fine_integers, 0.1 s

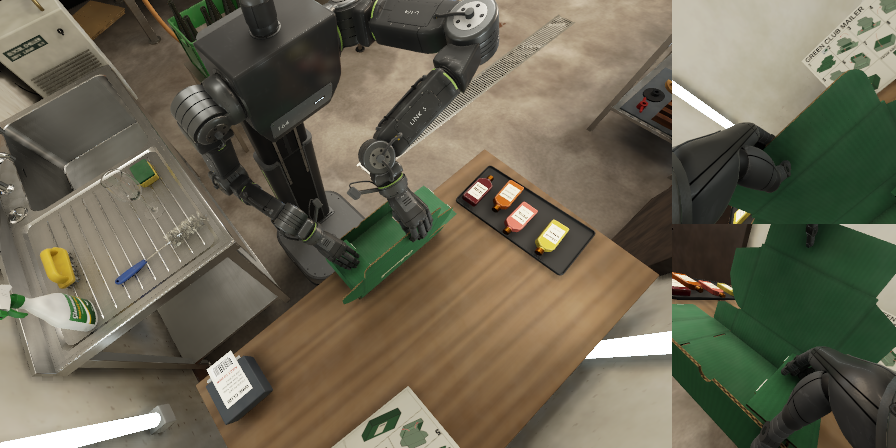R 381 -114 78, 11 29 -95, 98 14 15, 81, tips 13 -10 103, 18 79 106, 3 89 105, -10 92 102, -23 88 86. L 508 -13 261, 18 0 -98, -98 4 -18, 0, tips 14 -46 98, 17 -55 104, 3 -55 105, -10 -57 102, -23 -68 92. Base. Camera 664 -282 945, -38 21 -90, 65 75 -10
38106,-11430,7821,-19382,-22921,-4470,8060,1315,-993,10323,1770,7918,10644,327,8944,10492,-1012,9221,10174,-2323,8816,8553,50831,-1329,26085,-20780,21695,-1899,0,1420,-4615,9847,1723,-5549,10403,346,-5518,10470,-1028,-5667,10152,-2272,-6769,9192,0,0,0

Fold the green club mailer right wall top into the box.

37599,-11950,7133,-18141,-23792,-1854,8060,1301,-656,10446,1771,8861,10391,324,8929,10496,-1048,9039,10246,-2324,8841,8569,50904,-1358,25769,-20841,21708,-1816,0,1608,-5743,9213,1682,-4587,10116,393,-4343,9985,-1012,-5416,10082,-2268,-6750,9193,3,0,-1
